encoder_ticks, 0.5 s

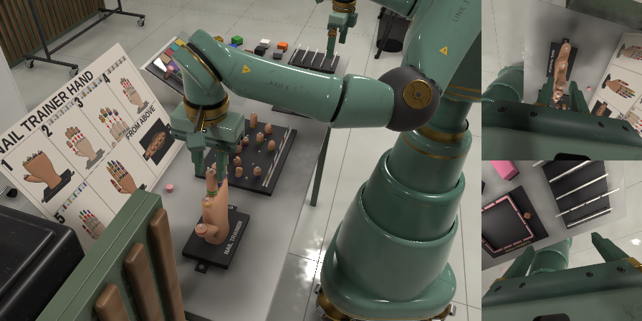R joints 6 -1 -9 100 48 -132 57, 366 -188 107, 0 0 -100, 0 -100 0, 110. L joints 7 47 18 81 88 -127 -54, 344 589 207, 0 0 -100, 99 16 0, 30. Torso joints 498. Base. Camera 46 1017 693, 36 -65 -67, -87 -49 1
2116,2038,1948,3189,2596,545,2698,110,2133,2584,2250,2968,3052,599,1430,30,498,0,0,2048

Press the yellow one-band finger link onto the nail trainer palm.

2116,2038,1948,3189,2596,545,2698,110,2131,2614,2229,3043,3155,519,1557,30,498,0,0,2048
